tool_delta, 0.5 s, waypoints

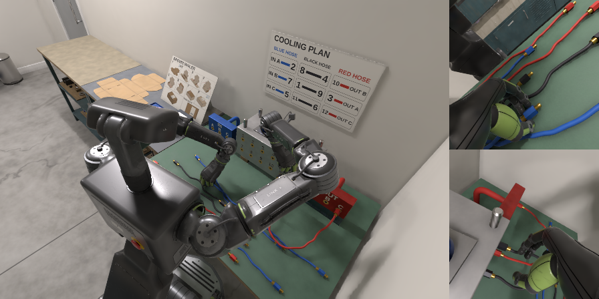R 259 726 647, 1 98 19, 65 14 -75, 31, tips 15 24 124, 24 69 125, 6 69 125, -10 40 66, -22 39 59. L -55 907 706, 1 100 9, 78 -6 62, 18, tips 15 -28 125, 24 -64 125, 6 -58 125, -10 -40 67, -21 -39 60. Base. Camera 922, 1 70 71, 100 -2 0

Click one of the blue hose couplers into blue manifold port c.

R500500500500500500501t500500500i500500500m500500500r500500499l500500500 L500501503499500500482t503469488i498515495m499511494r500500495l501499495 B500500500
